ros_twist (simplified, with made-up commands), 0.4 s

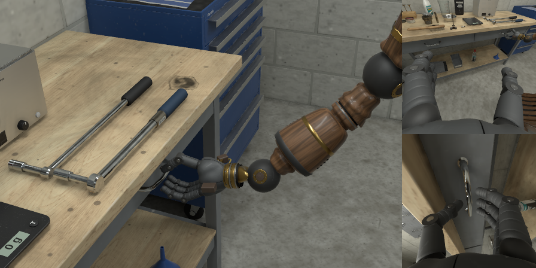R 510 -555 801, 79 -59 -17, -12 12 -98, 24, tips 0 -21 143, 23 21 146, 0 21 146, -23 21 146. L 652 351 1044, 36 -88 -30, -93 -37 -3, 126, tips 0 76 145, 23 -74 147, 0 -74 147, -23 -74 147. Camera 793 439 1571, -30 -79 -54, -93 37 -3

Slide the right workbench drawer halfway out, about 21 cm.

right_twist: {linear: {x: 0.022, y: -0.014, z: -0.003}, angular: {x: 0.00, y: 0.00, z: 0.00}}
right_gripper: {position: 0.029}
right_thumb: {thumb_x: 0.000, thumb_y: -0.027, thumb_z: 0.010}
right_index: {index_x: 0.000, index_y: 0.012, index_z: 0.004}
right_middle: {middle_x: 0.000, middle_y: 0.012, middle_z: 0.004}
right_ring: {ring_x: 0.000, ring_y: 0.012, ring_z: 0.004}
left_twist: {linear: {x: 0.000, y: 0.000, z: 0.000}, angular: {x: 0.00, y: 0.00, z: 0.00}}
left_gripper: {position: 0.126}
left_thumb: {thumb_x: 0.000, thumb_y: 0.000, thumb_z: 0.000}
left_index: {index_x: 0.000, index_y: 0.000, index_z: 0.000}
left_middle: {middle_x: 0.000, middle_y: 0.000, middle_z: 0.000}
left_ring: {ring_x: 0.000, ring_y: 0.000, ring_z: 0.000}
